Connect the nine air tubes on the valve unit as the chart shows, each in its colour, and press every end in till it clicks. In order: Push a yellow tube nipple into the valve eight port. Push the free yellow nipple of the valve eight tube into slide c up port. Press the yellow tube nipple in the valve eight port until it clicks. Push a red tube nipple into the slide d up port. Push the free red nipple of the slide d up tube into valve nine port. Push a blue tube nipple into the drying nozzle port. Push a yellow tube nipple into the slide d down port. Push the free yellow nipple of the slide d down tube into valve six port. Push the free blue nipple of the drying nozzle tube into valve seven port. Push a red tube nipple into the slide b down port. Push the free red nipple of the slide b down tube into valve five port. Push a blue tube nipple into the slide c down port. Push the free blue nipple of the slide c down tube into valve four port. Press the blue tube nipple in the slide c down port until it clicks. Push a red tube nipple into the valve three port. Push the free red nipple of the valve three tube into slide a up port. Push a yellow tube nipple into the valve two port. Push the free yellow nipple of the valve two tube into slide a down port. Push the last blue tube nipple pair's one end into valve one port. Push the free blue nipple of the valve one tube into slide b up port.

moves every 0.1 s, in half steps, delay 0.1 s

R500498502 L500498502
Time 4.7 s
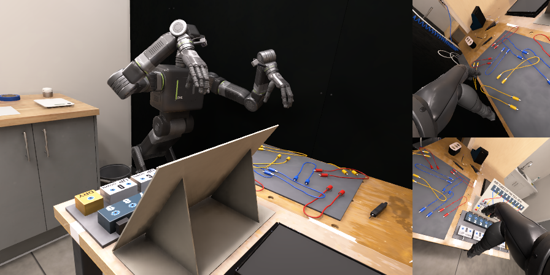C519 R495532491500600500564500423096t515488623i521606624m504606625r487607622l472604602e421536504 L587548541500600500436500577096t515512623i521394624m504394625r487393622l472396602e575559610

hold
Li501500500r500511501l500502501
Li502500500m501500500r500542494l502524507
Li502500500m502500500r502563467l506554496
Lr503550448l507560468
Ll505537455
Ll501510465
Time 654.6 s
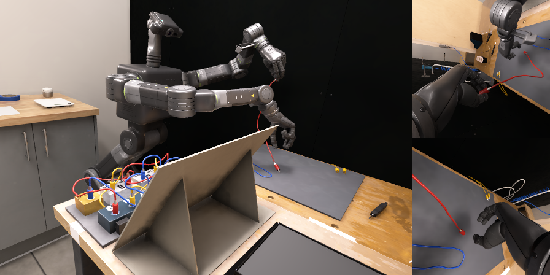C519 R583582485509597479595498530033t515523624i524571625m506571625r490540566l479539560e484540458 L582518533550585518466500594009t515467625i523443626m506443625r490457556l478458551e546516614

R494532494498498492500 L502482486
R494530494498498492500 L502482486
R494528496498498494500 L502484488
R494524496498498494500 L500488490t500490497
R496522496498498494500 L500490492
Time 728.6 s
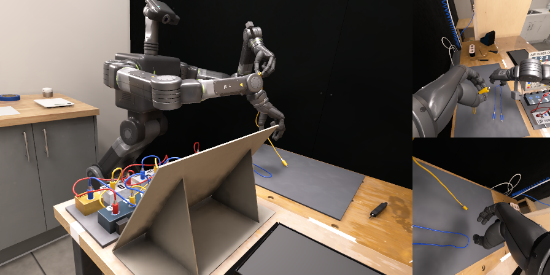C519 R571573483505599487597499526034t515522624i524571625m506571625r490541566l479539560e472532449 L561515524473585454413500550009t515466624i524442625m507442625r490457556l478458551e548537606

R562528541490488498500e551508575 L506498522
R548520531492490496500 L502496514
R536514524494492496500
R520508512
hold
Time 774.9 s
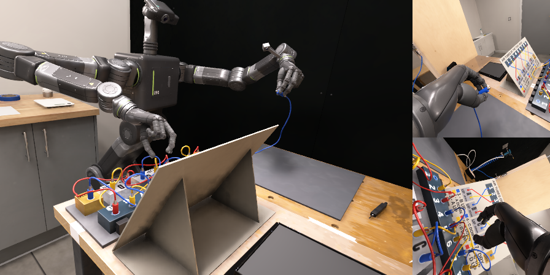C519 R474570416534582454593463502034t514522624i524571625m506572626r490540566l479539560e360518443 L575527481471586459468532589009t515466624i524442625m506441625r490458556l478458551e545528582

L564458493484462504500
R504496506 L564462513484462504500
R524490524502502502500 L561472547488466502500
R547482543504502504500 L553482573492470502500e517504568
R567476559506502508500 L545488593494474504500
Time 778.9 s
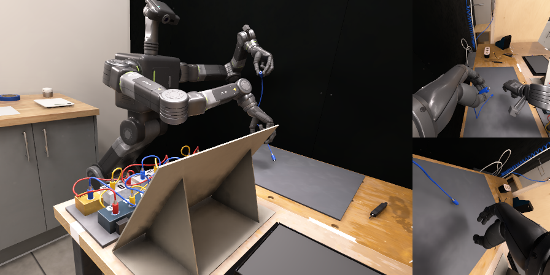C519 R565580493501598478599497490034t514522624i524571625m506572626r490540566l479539560e477545457 L565515541487584448406507534009t515466624i524443625m506442624r490458556l478458551e540524638

R573536559494470476500
R567540555494472478500
R553542547496478482500
R532544534498488488500
R514542520
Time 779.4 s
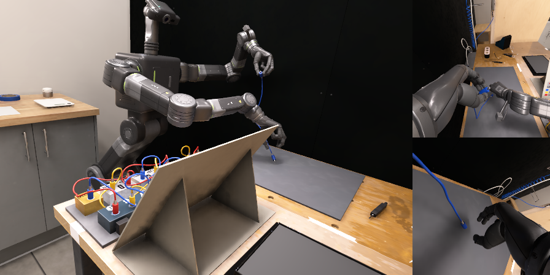C519 R582590506521595476598481512034t514522624i524571625m506572626r490540566l479539560e483550468 L565516541487584448406507534009t515466624i524443625m506442624r490457556l478458551e541524638

R504526508
Lm500503500
hold
R496498500
Lt500498500i500501500m500499500
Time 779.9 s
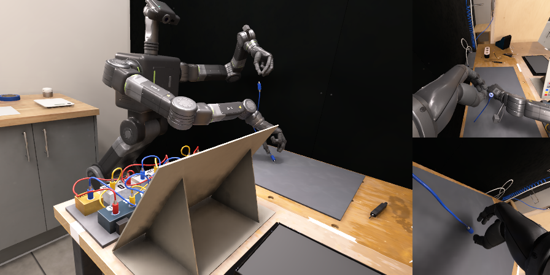C519 R584595508523594476597480512034t514522624i524571625m506572626r490540566l479539560e483554472 L565516541487584448406507534000t516459622i523447624m506445624r490457556l478458551e541523638

Lt500498500m500500499
Lt499504503i500497502m500499502r500503510l501503509
Lt499504501i500499500m500499501l501503508
Lt499504502i500498501m500499502l500502507
R496496496 L498500498t500504501i500496500m500497501l500500502
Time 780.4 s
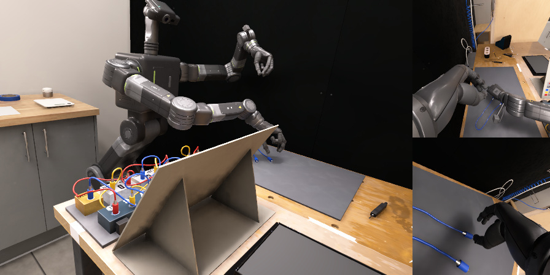C519 R584595508523594476597480512034t514522624i524571625m506572626r490540566l479539560e483554472 L565516541487584448406507534002t515461623i523445625m506444625r490460565l479461558e541524638

R482478484502500500500 L504520488508492500500t500509501i500490501m500492501
R466456470504502500500e483482454 L510544474514484502500t500512500i500488500m500489500
R449438457506504502500 L514564460520478502500e518498458
R441430449506504502500 L517576456524476502500e519498448
R433430443508504502500 L521580456526474502500
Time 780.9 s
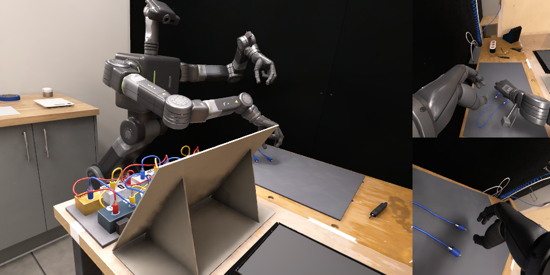C519 R577587502522595478597480510034t514522624i524571625m506572626r490540566l479539560e480551463 L568526535492589456403503524026t515474624i523433625m506432625r490460566l479461560e543524632

R429436441508506504500 L521582456526472502500
R425446439508506504500 L521582456526472500500
R423452435508506504500 L521584456526472500500
R421458433508506504500e431482435 L521584456526472502500
R421462431510506504500e427480439 L521586454526472502500
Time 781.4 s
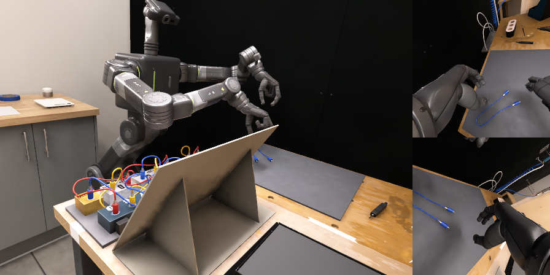C519 R559573486520597484598481504034t514522624i524571625m506572626r490540566l479539560e466547446 L574548525498597476400498500028t515475624i523432625m506432625r490460566l479461560e547525614

R419462431510506504500 L521588454524472500500
R421466433508506504500 L521592456524474500500
R429468443508506504500 L518594460522476502500e491524412
R441474451 L514594466518480500500
R452478461504504502500 L506586476510488500500
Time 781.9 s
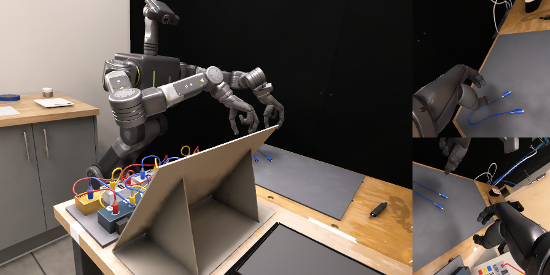C519 R540565470517598490599483497034t514522624i524571625m506572626r490540566l479539560e447543432 L580572514499600497403499477028t515475624i523432625m506432625r490460566l479461560e547531591

R464482470504502502500 L498574486504494500500
R478488486 L496558496
L494546498
L498526500
L498510502
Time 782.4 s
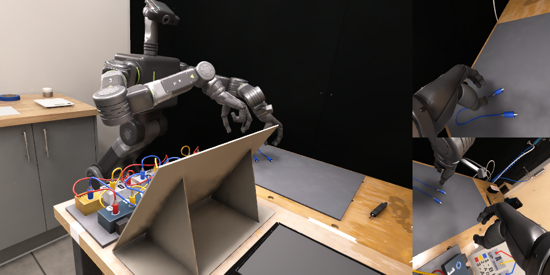C519 R533562465516598492599484496034t514522624i524571625m506572626r490540566l479539560e438542428 L580589511500600500404500473028t515475624i523432625m506432625r490460566l479461560e545539583

hold
hold
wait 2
L500498502
R500498504 L502498504
hold
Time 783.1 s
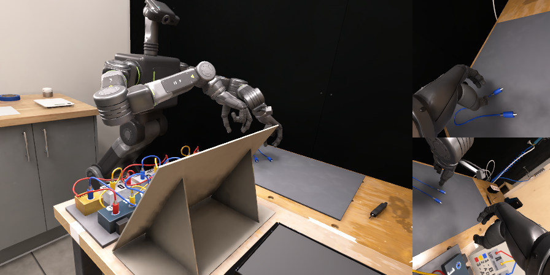C519 R533562465516598492599484496034t514522624i524571625m506572626r490540566l479539560e438542428 L580589511500600500404500473028t515475624i523432625m506432625r490460566l479461560e545540583

R500498504
hold
hold
L502520492t500498500i500501500m500501500
L506542480500502500500t500496499i500502499m500502499e490514476
L506554478t500499500i500501500m500501500
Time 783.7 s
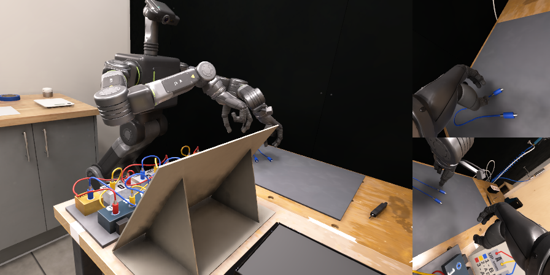C519 R533562465516598492599484496034t514522624i524571625m506572626r490540566l479539560e439542429 L580591511500600500404500472028t515475624i523432625m506432625r490460566l479461560e545541583

L504550482t500497500i500502500m500502500
L500548492t501493499i500503500m500503499r500500497l501499498
L500536498t500501500i501500500m501500500r500499500l501500500
L500518502i500499500m500499500r500500501
Ll500500501
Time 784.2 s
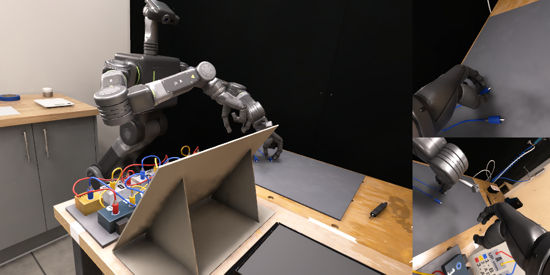C519 R533562465516598492599484496034t514522624i524571625m506572626r490540566l479539560e438542429 L581604507499600501404500473019t516469623i524435625m506435625r490460564l479461559e542546578

L498498502i500499500
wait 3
L498500504
L498502504
hold
L500504502
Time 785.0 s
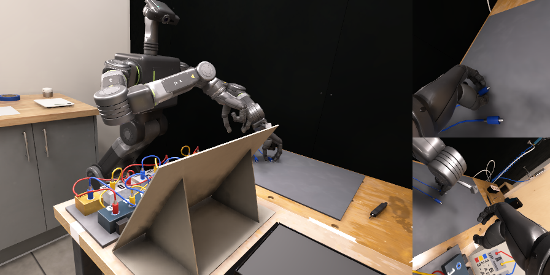C519 R533562465516598492599484496034t514522624i524571625m506572626r490540566l479539560e438541429 L581604507500600500404500473025t515473624i524433625m506434625r490460566l479461560e542547578

hold
Lt500496500i500504500m500504500
hold
L498502502i500504500m500504500
Lt500495500i500504500m500504500
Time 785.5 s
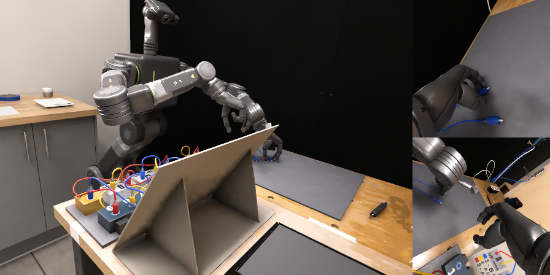C519 R533562465516598492599484496034t514522624i524571625m506572626r490540566l479539560e439541429 L581604507500600500404500473021t515472624i524437625m506437625r490460566l479461560e542547578

Li500504500m500504500
Lt501495500i500504500m500504500
Lt501494500i500505500m500504500
Lt501493499
Lt501492499
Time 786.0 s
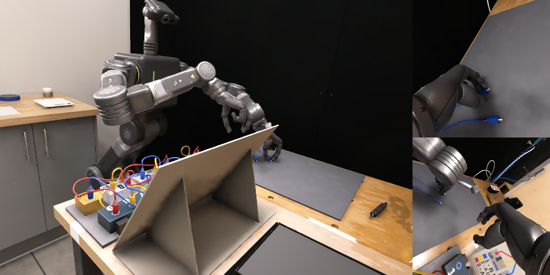C519 R533562465516598492599484496034t514522624i524571625m506572626r490540566l479539560e439542429 L581604506499600500404499474012t514470625i524443625m506443625r490460566l479461560e542547578

Lt501494498m500501499
Lt501490497i499503498m500503498r500499498l500500498
Lt501486496i498505498m500506497r500500497
Lt501487496r500500497l501500497
Lr500500497
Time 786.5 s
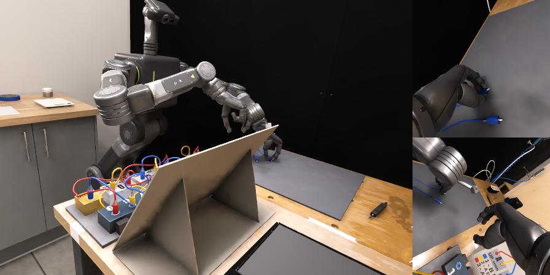C519 R533562465516598492599484496034t514522624i524571625m506572626r490540566l479539560e439542429 L581604506499600500404499474010t515468624i523443625m507443625r490460564l479461558e542547578

Lm499505498r500500497l501499498
Lr500500497l500500498
hold
Lt501488497r500499497l500500498
hold
Lr500499497l500499498
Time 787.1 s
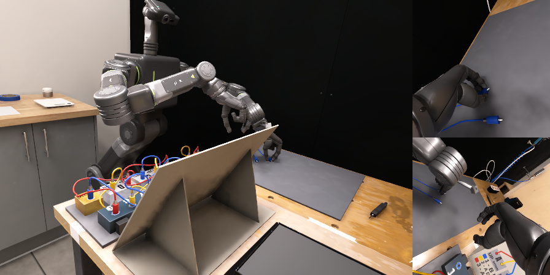C519 R533562465516598492599484496034t514522624i524571625m506572626r490540566l479539560e439541429 L581604506500600500404500474009t515468624i523443625m506443625r490460559l479461554e542547578

L500498506
L502472508
L502438510498502498500r500499499l500499499
L500406512492506498500
L496394520486510498500e521456554
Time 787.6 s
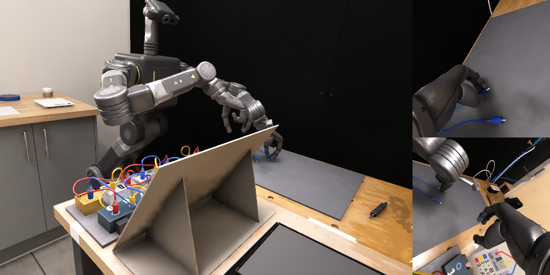C519 R534562465516598492599484496034t514522624i524571625m506572626r490540566l479539560e439542429 L582599507500600500403500474009t515467625i523443625m506443625r490459557l478459552e543545579

L494392524480514498500r499498499l500499499e521454566
L492392526476516498500e519458572
L490394524474518498500
L490392524474518498500
L490392526474518498500
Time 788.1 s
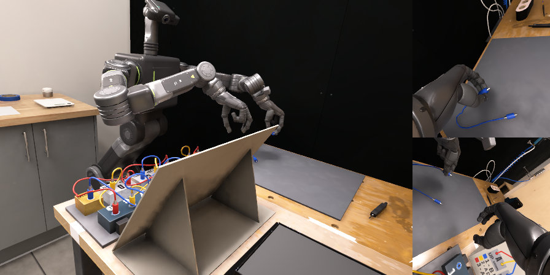C519 R533562465516598492599484496034t514522624i524571625m506572626r490540566l479539560e438542429 L580572512501598482401498486009t515467625i523443625m506443625r490457556l478458551e548534596

L488394528474520498500
L486396530476520496500e497472568
L484400532476520496500
L482408534478518498500t500489497
L480420536482516498500
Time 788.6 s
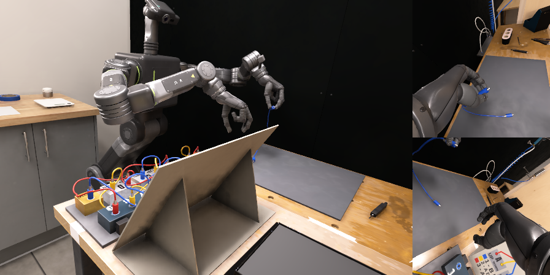C519 R534562465516598492599484496034t514522624i524571625m506572626r490540566l479539560e438541429 L577545518499592461400500503009t515467624i523443625m506443625r490457556l478458551e548527613

L480430538486514498500
L478438538490514498500
L476448538492512498500
R502500504 L474456538494510496500
R522510520498500502500 L474464538496508496500
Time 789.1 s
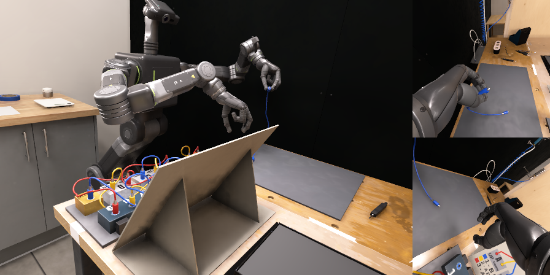C519 R534562465516598492599484496034t514522624i524571625m506572626r490540566l479539560e438541429 L572528527495587451401503516009t514467625i523443625m506443625r490457556l478458551e545525625

R546522539494500506500 L476466536498508498500
R569532557492498510500 L480470532498508500500
R581538565490498510500e603500555 L484474530498508498500
R585540567490498510500 L482476526498506498500e490490524
R583538567490498510500 L482478522498506498500e490490522
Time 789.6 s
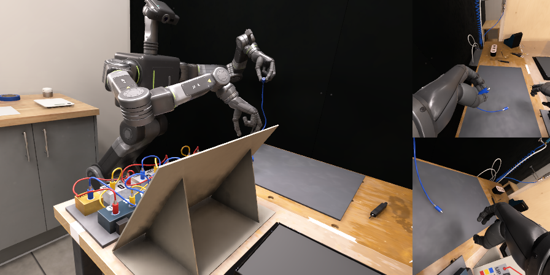C519 R546569475509599488599490498034t514522624i524571625m506572626r490540566l479539560e455542437 L567521535493586449403506523009t514467625i523443625m506443625r490457556l478458551e543524633

R575534561490498510500 L482478520e490490520
R565528553490498508500 L484480518498504498500e492498516
R548524539494500506500 L488488510e496502510
R536520530496500504500 L494494502500502500500e498500506
R520508516 Le500498500
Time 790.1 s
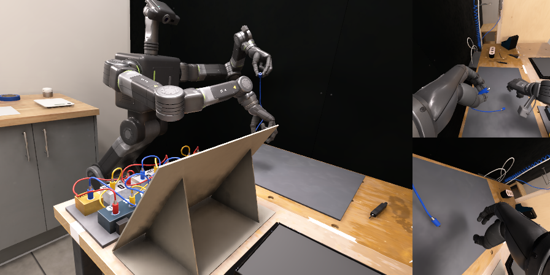C519 R565578490500598480600500499034t514522624i524571625m506572626r490540566l479539560e475542454 L564516541493585447404508526009t514467625i523443625m506443625r490457556l478458551e541522638

R508502506
L496498498
hold
hold
hold
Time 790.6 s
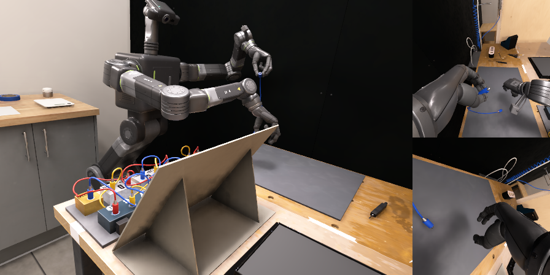C519 R568579492500598479600500499034t514522624i524571625m506572626r490540566l479539560e478542458 L564516540492585448404507526009t514467625i523443625m506443625r490457556l478458551e541522638

hold
R496498496 L496498496
hold
hold
hold
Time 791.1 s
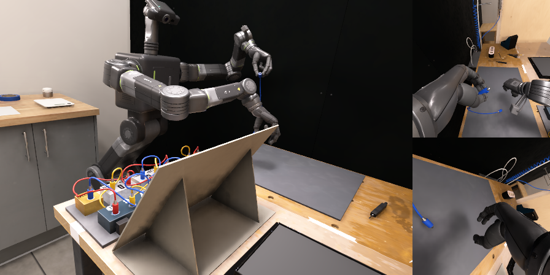C519 R568579491500598479600500499034t514522624i524571625m506572626r490540566l479539560e478542457 L564516540492585448404507526009t514467625i523443625m506443625r490457556l478458551e541522637

hold
R486508526
R475518556498504500500
R467528580498506500500
R465532586500506500500
R471538576500506500500 Lt499489497i500505498
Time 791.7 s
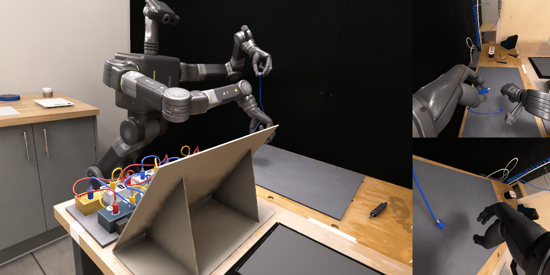C519 R564583501499598479600500497034t514522624i524571625m506572626r490540566l479539560e479544460 L564516540492585448404507526009t514467625i523443625m506443625r490457556l478458551e541522637

R479540558
R486542538
R494538520
R498524508
hold
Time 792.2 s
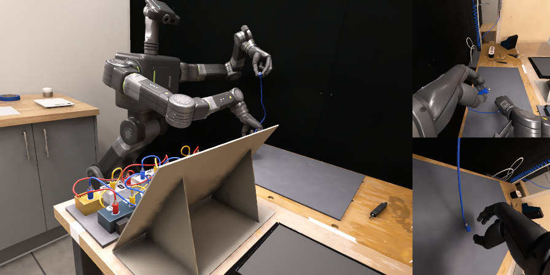C519 R560593514499598478600500494034t514522624i524571625m506572626r490540566l479539560e482551467 L564516540492585448404507526009t513468625i524444625m506443625r490457556l478458551e541522637

hold
Lt501489497i499503499
hold
R498500500t501502500i500498500m500498500
R498512508494504500500t501505499m500497499l500500499
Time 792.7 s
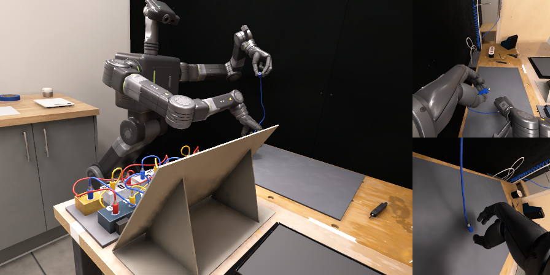C519 R560594515499598479600500494034t514522624i524571625m506572626r490540566l479539560e482552468 L564516540492585448404507526009t513468625i524444625m506443625r490457556l478458551e541522637

R500528520488508500500t500502500m500498500l500501500
R500538518490506500500e514508534
R500536508494502500500
R498522498 Lt502489497
Rl500499500
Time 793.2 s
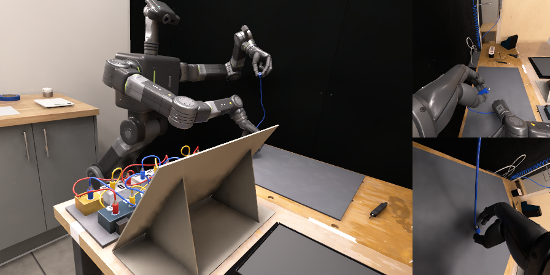C519 R560601518497596472600500491030t515525624i524569625m506569626r490540566l479540560e484553473 L564516540492585448404507526009t513468625i523444625m506443625r490457556l478458551e541522637

hold
Rt500502500i500498500m500497500
Rt500505500i500495500m500494500
Ri500495500
Rt500505500i500495500m500494500
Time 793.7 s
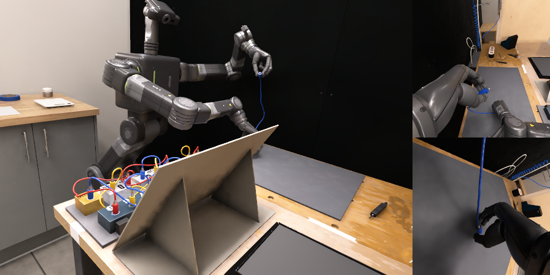C519 R560603518497596472600500491025t515527624i524567625m506566626r490540566l479539560e484554473 L564516540492585448404507526009t514468625i523444625m506443625r490457556l478458551e541522637

Rt500504500i500495500m500494500
Rt500504500i500495500m500494500
Rt500504500i500494500m500495500
Rt500504500i500495500
Rt500502499i500499499m500498499
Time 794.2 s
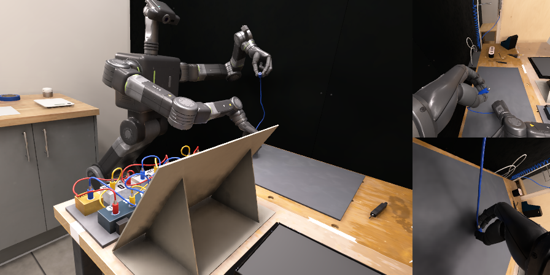C519 R560603518497596472600500491011t515533625i524559626m506558626r490540566l479539560e484554473 L564516540492585448404507526009t514468625i523444625m506443625r490457556l478458551e541522637

Rt501507497i499498498m500496497r500500499l500501499
Rt501513496i499496498m500494497r500500497l501500497
Rt501514496i499494498m499493497l501500497
Rr500500497l501501497
Rr500500497l501501497
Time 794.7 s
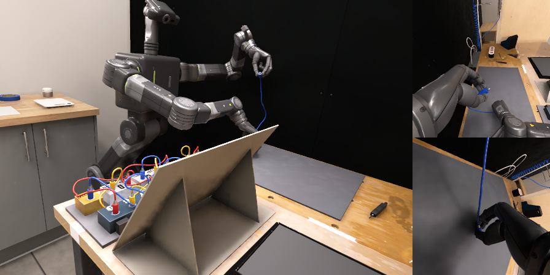C519 R560603517497596472600500491008t516535624i524558625m506557625r490540563l479539557e484554473 L564516540492585448404507526009t514468625i523444625m506443625r490457556l478458551e541522637

Rm500493497r500500497
Rr500500497l500500498
R498494500 L496502498500504498500
R498486500r500501497l500500498 L500512498500516496500
R498478500 L502522498500526492500
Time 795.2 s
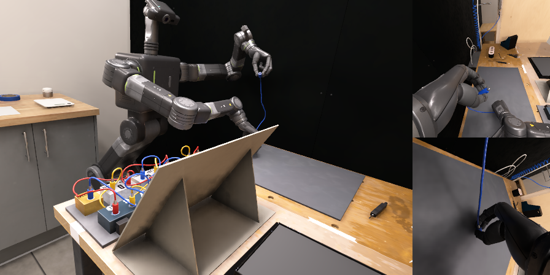C519 R560602517497596472600500491007t516535624i524558625m506556625r490540559l479540554e484554473 L564517540492585448404508527009t514468625i523444625m506443625r490457556l478458551e541522637

R498474500 L504528496500532490500
R498472498t500513496r499501499l500501499 L504532496500536488500
R496470498 L504532494500538488500
R498468494 L504532494500538490500
R502468488502502500500r500502499l500501499 L504532494500536490500
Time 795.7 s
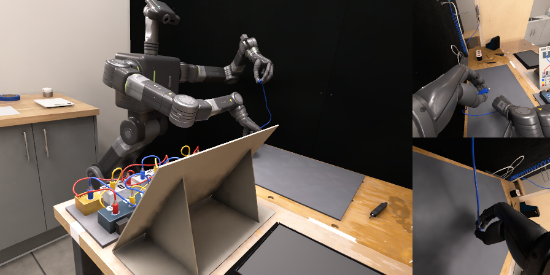C519 R560597517497596472600500491007t516535624i524558625m506557625r490541557l478541552e484551473 L565524539485586451417515553009t514468625i523444625m506443625r490457556l478458551e539528641

R506468480504502500500 L506534494500536488500
R506472476 L504534494500538488500
R506474474506500498500 L504532494500538488500
R506478472506500498500 L504532494500538490500
R508478472506502498500 L504534494502538490500
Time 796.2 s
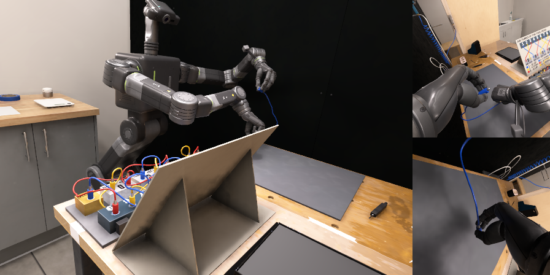C519 R562590513497597475600500490007t515535624i524558625m506557625r490543556l478542551e484548470 L567533538478588458440522577009t514468625i523444625m506443625r490457556l478458551e539535641

R508478470504502500500 L504534494502538488500
R508478470506500500500 L504532496500536488500e508514480
R508478470506500498500 L502532496500536488500
R508480470506502498500e494486482 L502532494500538488500
R508482470506502498500 L502532492500538488500
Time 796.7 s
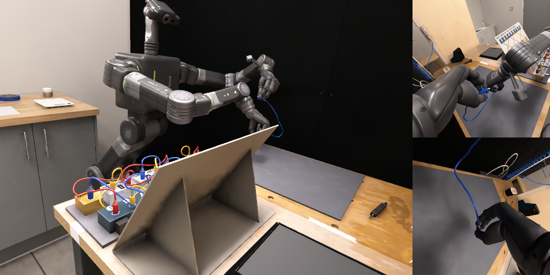C519 R564585506498598480599500490007t515535624i524558625m506557625r490543556l478542551e482547465 L569543537474590466470526592009t514468625i523444625m506443625r490457556l478458551e540539636

R510482470506502500500 L504534494502538490500
R510482468506500500500 L504532494502536488500
R508482470506500498500 L504532494502538488500
R508484470506500498500 L502532494502538488500
R508482468506502498500 L502532494500538490500
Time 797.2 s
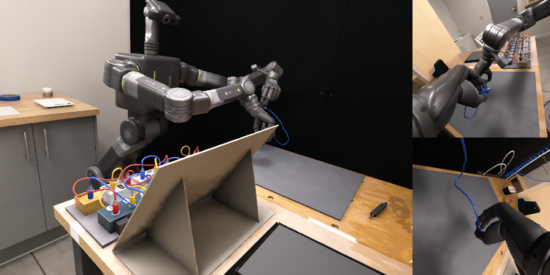C519 R567581498499599485599500488007t515535624i524558625m506557625r490543556l478542551e480544461 L570552536473593476505527596009t514468625i523444625m506443625r489457556l478458551e543543627

R508482468506502500500 L502532494500536488500
R508482470 L504532494502536488500
R510482470506500498500 L502532496502536488500
R508484468506502498500 L502532496502538488500
R508484468506502498500 L502534494502538488500
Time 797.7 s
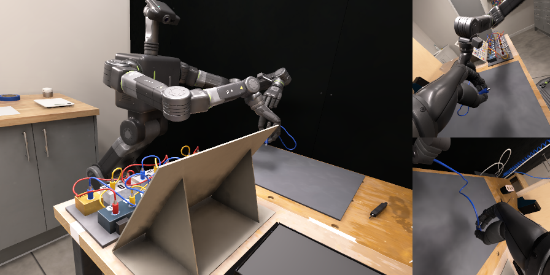C519 R570577491499599490599500488007t515535624i524558625m506557625r490543556l478542551e479543459 L572561535476596485538524589009t514468625i523444625m506443625r489457556l478458551e546545615

R508482470506500498500 L502534492502538490500e503490452
R510482468506500498500 L502534494500536490500
R508482468506502500500 L502532496500536488500
R508482470504502500500 L502536496502538488500
R506484474504502498500 L502534494502538488500
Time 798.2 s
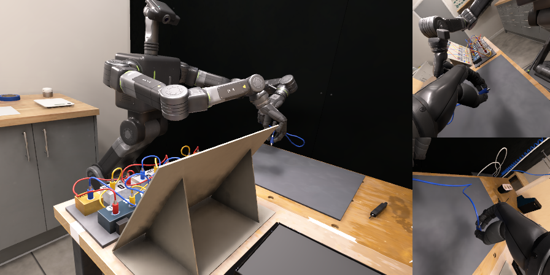C519 R573573483500600495599500486007t515535624i524558625m506557625r490543556l478542551e478541457 L573570534481598492568519571009t514468625i523444625m506443625r489457556l478458551e547543604

R506486474504500498500 L500536494502538488500
R506486474506500498500 L500536496502536488500
R506486476 L502538496502538488500t502489497m500506497
R504488480504502500500 L502538496500538488500
R504488484 L502540496500538488500
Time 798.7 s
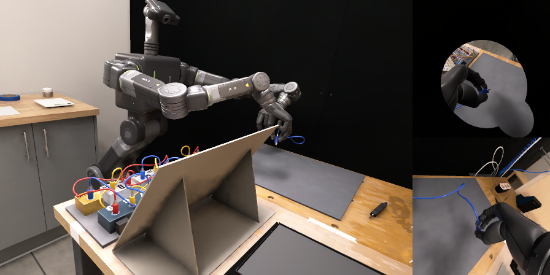C519 R575570477501600499599499486007t515535624i524558625m506557625r490543556l478542551e477540456 L575581534489599498589510545009t514468625i523444625m506443625r489457556l478458551e546542591

R504490484504500500500 L502544496500536488500
R504490486502500498500t499513495 L500546496502536488500
R502492484 L500552496502532490500
R502490486502500500500 L500558498502524494500
R502492488504500500500 L498560500500514496500
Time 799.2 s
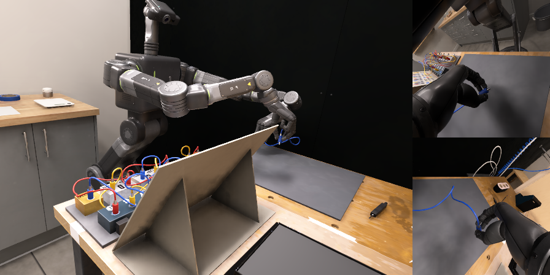C519 R577568473501600502599499485007t515535624i524558625m506557625r490543556l478542551e478538456 L576593532499600500599501515009t515468625i524444625m506444624r489457556l478458551e543542580

R502492490 L496554502
R500494492 L496538502t501494498i500502499m500503498
Lt500499500i500501500m500501500
L496498500t500501500i500499500m500499500
L496496502t500502500i500498500m500498500
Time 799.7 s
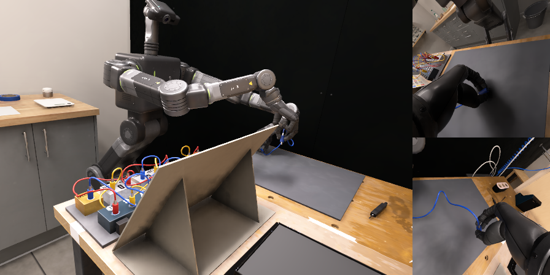C519 R578567470501600503599500485007t514535624i524558625m506557625r490543556l478542551e478537456 L577604532500600500600500508010t515468625i524443625m507443624r489457556l478458551e541546574

L496482502t500502500i500498500m500497500
L496452502t500502500i500497500m500497500
L496432500500492498500t500504500i500495500m500495500r500501501l500501501
L496440498500478496500t500508499i500489500m500490500r500501502l501503503e519484546
L494460498500464496500t500506500m500490501r500502506l501503504
